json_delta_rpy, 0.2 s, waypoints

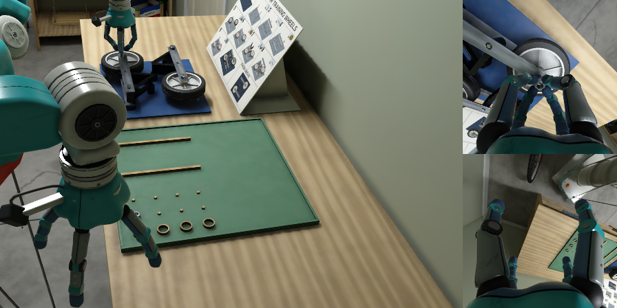R 460 -211 1175, -1 0 -100, -7 100 0, 126, tips 0 -73 123, 72 0 123, 0 72 123, -72 0 123. L 129 727 955, -1 0 -100, -95 -30 1, 13, tips 0 13 123, 13 0 122, 0 -13 123, -13 0 122. Base. Camera 666 -617 1677, -10 79 -61, 98 19 9

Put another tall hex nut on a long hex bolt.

{"right": {"position": {"x": 0.5, "y": 0.0, "z": -0.2}}, "left": {"position": {"x": 2.5, "y": 0.0, "z": -4.9}, "rotation": {"roll": 0.0, "pitch": 0.1, "yaw": 9.2}, "grip": 0.00, "thumb": {"thumb_x": 0.0, "thumb_y": -8.6, "thumb_z": -4.2}, "index": {"index_x": -13.1, "index_y": 0.0, "index_z": -7.2}, "middle": {"middle_x": 0.0, "middle_y": 14.0, "middle_z": -7.4}, "ring": {"ring_x": 13.0, "ring_y": 0.0, "ring_z": -7.2}}, "base": {"forward": 0.1, "left": 0.2, "turn_left": -0.1}}
